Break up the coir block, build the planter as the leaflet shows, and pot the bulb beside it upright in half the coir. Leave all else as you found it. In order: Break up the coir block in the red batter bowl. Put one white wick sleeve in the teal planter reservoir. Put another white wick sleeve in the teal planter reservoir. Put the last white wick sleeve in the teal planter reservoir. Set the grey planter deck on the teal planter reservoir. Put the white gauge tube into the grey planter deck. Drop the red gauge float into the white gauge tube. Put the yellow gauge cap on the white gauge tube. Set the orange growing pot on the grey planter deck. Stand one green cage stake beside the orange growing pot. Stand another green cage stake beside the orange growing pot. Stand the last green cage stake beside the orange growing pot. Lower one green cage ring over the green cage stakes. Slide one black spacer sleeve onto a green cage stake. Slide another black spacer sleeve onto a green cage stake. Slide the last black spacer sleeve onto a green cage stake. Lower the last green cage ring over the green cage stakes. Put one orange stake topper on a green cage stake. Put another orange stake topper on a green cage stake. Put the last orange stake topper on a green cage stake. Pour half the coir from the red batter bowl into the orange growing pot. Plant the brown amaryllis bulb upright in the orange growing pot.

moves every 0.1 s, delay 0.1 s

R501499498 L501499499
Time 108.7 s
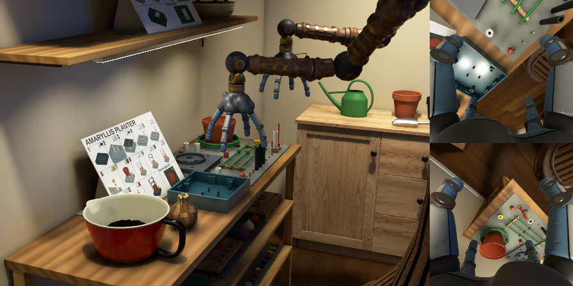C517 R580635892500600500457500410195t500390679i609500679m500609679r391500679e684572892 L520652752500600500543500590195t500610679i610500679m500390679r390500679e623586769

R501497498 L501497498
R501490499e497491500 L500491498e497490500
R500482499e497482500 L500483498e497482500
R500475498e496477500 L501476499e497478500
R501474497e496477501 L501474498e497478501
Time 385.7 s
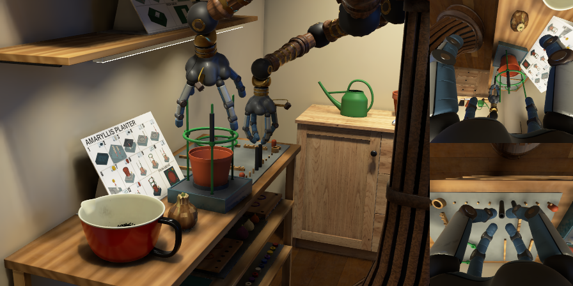C517 R546665801500600500408500461034t500473679i527500679m500527679r473500679e615570876 L498598652508592539418528450195t500610679i610500679m500390679r390500679e576483585

R502512500
R502524499
R502527499500500501500
R502524499e499512494
R502519500e498508495
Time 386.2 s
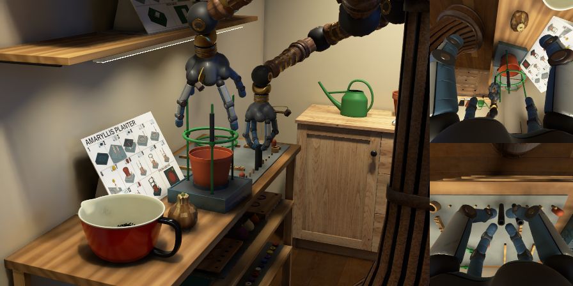C517 R546673801500600500408500461034t500473679i527500679m500527679r473500679e615575874 L498598652508592539418528450195t500610679i610500679m500390679r390500679e576483586

R502513500
R502507500
hold
hold
Rt500503500i497500500m500497500r503500500
Rt500505500i495500500m500495500r506500500
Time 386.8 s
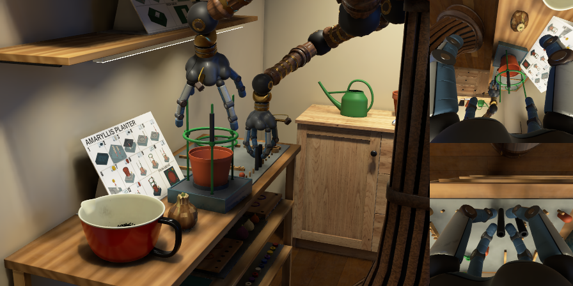C517 R547680801500600500408500461034t500473679i527500679m500527679r473500679e615578873 L498598652508592539418528450195t500610679i610500679m500390679r390500679e576483586

Rt500505500i495500500
Rt500506500i495500500m500495500r506500500
Rt500505500i495500500m500495500r506500500
Rt500506500i495500500m500495500r506500500
Rt500506500i494500500m500494500r506500500
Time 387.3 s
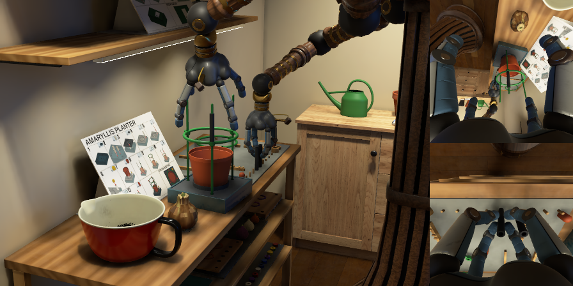C517 R547680801500600500408500461020t500481679i520500679m500520679r481500680e615578873 L498598652508592539418528450195t500610679i610500679m500390679r390500679e576483586

Rt500506500i494500500m500494500r507500500
Rt500502499i494500499m500497499r502500499
Rt500506496i492500495m500491495r510500494
Rt500512492i484500489m500483489r518500488
Rt500516490i478500485m500477485r524500484
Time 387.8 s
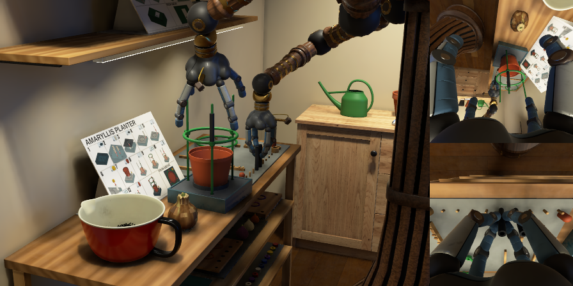C517 R547680801500600500408500461012t500485679i516500680m500516680r485500680e615578873 L498598652508592539418528450195t500610679i610500679m500390679r390500679e576483586

Rr523500485
Rm500479487r522500486
R501497500
R501484500
R501469500
R501460497500499500500e494478506
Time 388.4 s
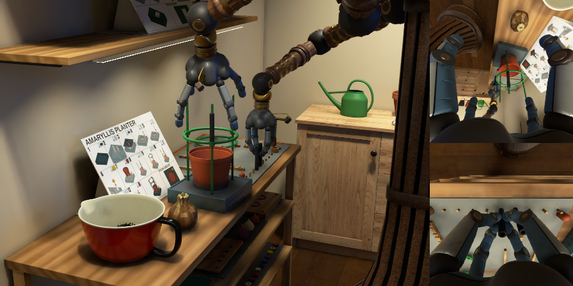C517 R546677801499600500408500461009t500486678i515500678m500515679r486500679e615576874 L498598652508592539418528450195t500610679i610500679m500390679r390500679e576483586

R501456493500497500500
R500453489500495500500
R500452487500494499500
R498453483500493499500e481474496
R495455480500493500500e478474493
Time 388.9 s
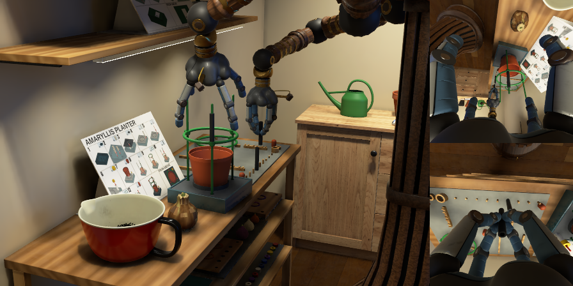C517 R546655797499600500410499456009t500486678i515500678m500515679r486500679e611564876 L498598652508592539418528450195t500610679i610500679m500390679r390500679e576483585

R493456476500494500500e475476489
R491457474500494499500
R491457473500494500500
R491458474500494500500
R491458474500494500500e475478482
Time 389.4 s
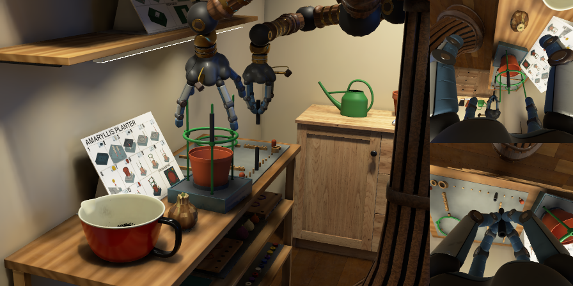C517 R542628783499600501417500445009t500486678i515500678m500515679r486500679e598551870 L498598652508592539418528450195t500610679i610500679m500390679r390500679e576483586

R491459473499494500500e476477481
R489461472499494500500e475479477
R487463470500494500500e473480473
R486466469500494500500e473481470
R484468467500494500500e474483470
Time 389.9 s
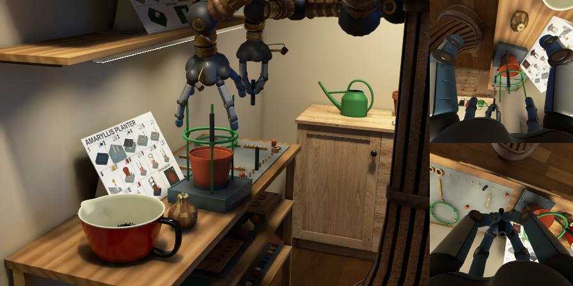C517 R535606767499600500424500435009t500486678i515500678m500515679r486500679e585539859 L498598652508592539418528450195t500610679i610500679m500390679r390500679e576483586

R482471465500494500500e474485465
R481475464500494500500e475486463
R479476463499494501500e477485462
R479478463500494501500
R482485467500495501500
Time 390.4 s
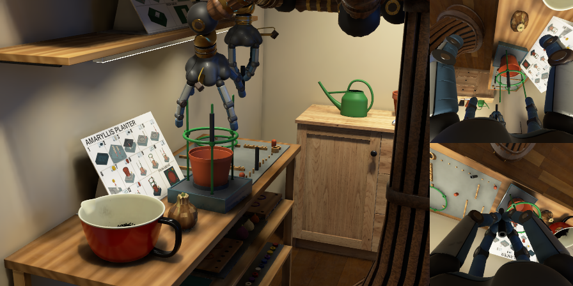C517 R524591747500600500432500427009t500486678i515500678m500515679r486500679e571529840 L498598652508592539418528450195t500610679i610500679m500390679r390500679e576483586

R486493473499496501500
R493497486
R499499497t500514492
R502499502500500501500
hold
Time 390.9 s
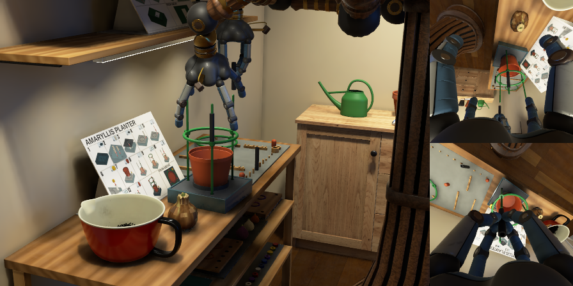C517 R517587735500600500436500423009t500486678i515500678m500515679r486500679e565528828 L498598652508592539418528450195t500610679i610500679m500390679r390500679e576482586

hold
hold
R500506499499500500500
R500512499498500501500
R501511500
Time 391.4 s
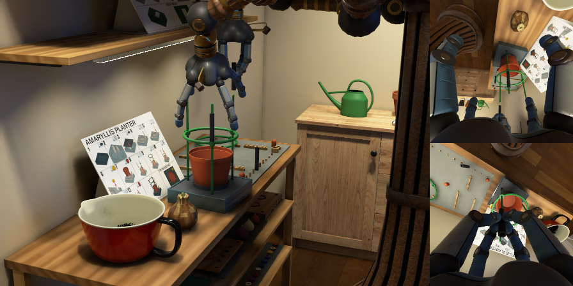C517 R517588735500600500436500423009t500486678i515500678m500515679r486500679e565528828 L498598652508592539418528450195t500610679i610500679m500390679r390500679e576483586

R502508501499500500500e499502498
R502506500e499503498
R502505500e498504496
hold
R502501500
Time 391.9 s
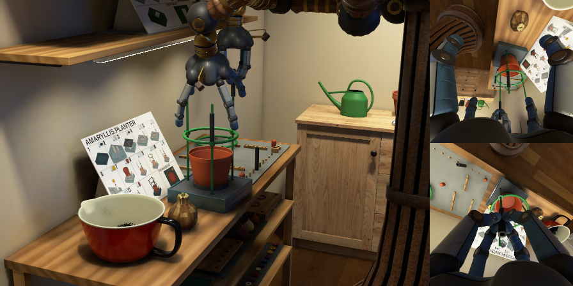C517 R516593735499600498436498423009t500486678i515500678m500515679r486500679e566531829 L498597652508592539418528450195t500610679i610500679m500390679r390500679e576482586

Rm499478487
hold
R502500501
R502507501
R502516500
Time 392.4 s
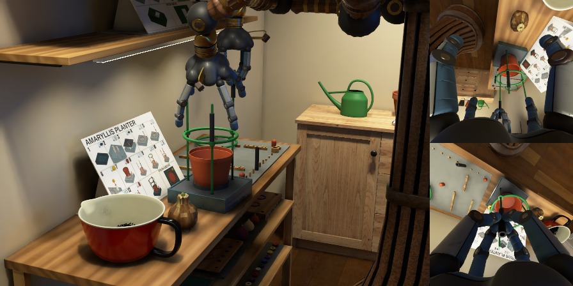C517 R516593735499600498436498423009t500486678i515500678m500515679r486500679e566531829 L498598652508592539418528450195t500610679i610500679m500390679r390500679e576483586

R502525500
R502531500e499517497
R501533501e500515499
R501533501
R502533501
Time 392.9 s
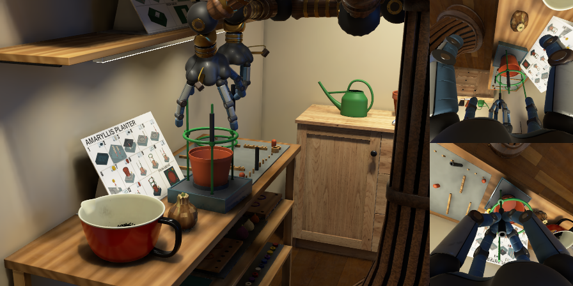C517 R516608735499600498436498423009t500486679i515500678m500515679r486499679e566539829 L498598652508592539418528450195t500610679i610500679m500390679r390500679e576482586

R502530500
R502524500
R502514500
R502506501
hold
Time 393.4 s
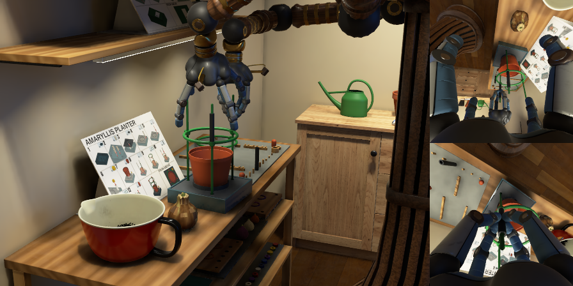C517 R516623735499600498436498423009t500486679i515500678m500515679r486499679e566548829 L498598652508592539418528450195t500610679i610500679m500390679r390500679e577483586

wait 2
Rt500511494i484499491m500483490r516500491
Rt500504498i494500497m500494497r506500497
Rt500499500i501500500m500501500r499500500
Rt500499500i501500500m500501500r499500500
Rt500498500i502500500m500502500r498500500
Rt500498499i502500499m500502499r498500499
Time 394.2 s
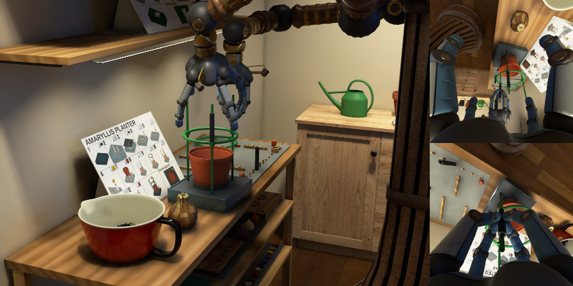C517 R516623735499600498436498423013t500484679i517500679m500517679r484499679e566548829 L498598652508592539418528450195t500610679i610500679m500390679r390500679e577483586

Rt500494499i506500499m500505499r494500499
Rt500491500i509500500m500509500r490500500
Ri507500501m500507501r492500501
hold
R501497500
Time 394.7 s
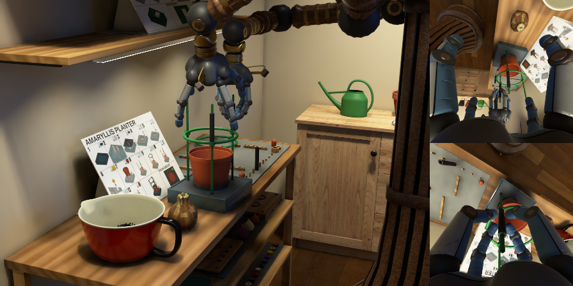C517 R516623735499600498436498423030t500475679i525500679m500525679r475499679e567548829 L498598652508592539418528450195t500610679i610500679m500390679r390500679e577483586

R501483500e498488498
R502469500e497479498
R502462501
R502463501
R502464501
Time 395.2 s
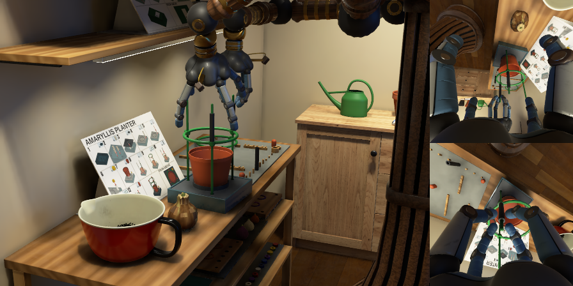C517 R516610735499600498436498423031t500474679i525500679m500525679r475499679e566541829 L498598652508592539418528450195t500610679i610500679m500390679r390500679e577483586

R504467504499502499500t500497500i503500500m500503500r497501500
R510479514495508497500t500495500i506500500m500506500r494501500e509497519
R516492526490514494500t500495500i505500500m500505500e518511535
R520501533487517493500e526521545
R522505535487518492500
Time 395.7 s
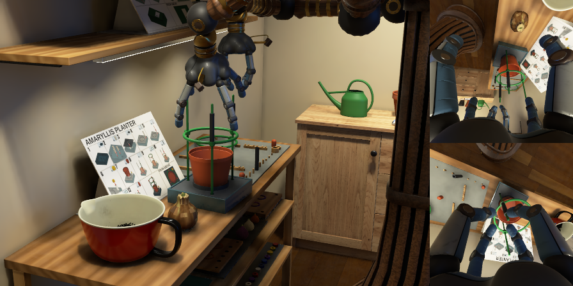C517 R521599742504599488425495434041t500470679i530500679m500530679r470500679e570538838 L498598652508592539418528450195t500610679i610500679m500390679r390500679e576482586

R521507533486518492500
R520512531486518492500
R519518529487518491500e540538535
R517521527487518492500e542537531
R517524526487518492500e546541527
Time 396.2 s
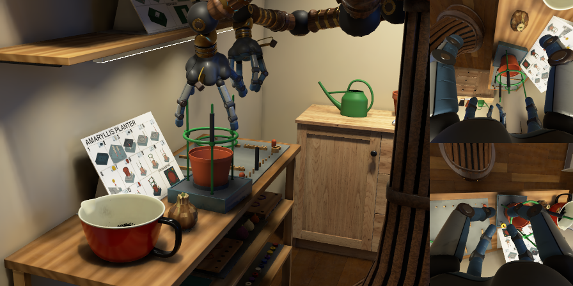C517 R531604758509593463408493462042t500469679i531500679m500531679r469500679e591556862 L498597652508592539418528450195t500610679i610500679m500390679r390500679e577483586

R517527526487518492500e549544522
R517528526487518492500e552544518
R517528526487518492500e554544513
R516528524487518492500e555543508
R515528523487518493500e555541503
